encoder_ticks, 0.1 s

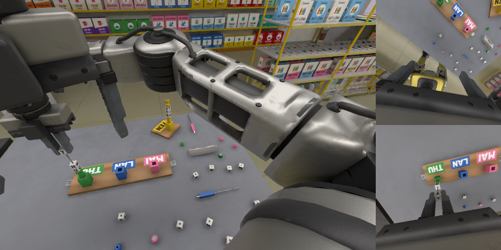R joints 98 -1 -101 54 -77 86 80, 528 25 181, -1 0 -100, -44 -90 0, 15. L joints 122 11 -80 104 -55 97 -83, 278 -22 368, 0 0 -100, 0 -100 0, 110. Torso joints 468. Base. Camera 106 -53 500, 59 -48 -65, -63 -78 0
3158,2036,902,2667,1168,3026,2963,15,3438,2178,1136,3231,1420,3148,1109,110,468,0,0,2048

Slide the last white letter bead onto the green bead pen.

3156,2032,901,2665,1165,3021,2964,0,3438,2179,1136,3231,1419,3147,1108,110,468,0,0,2048
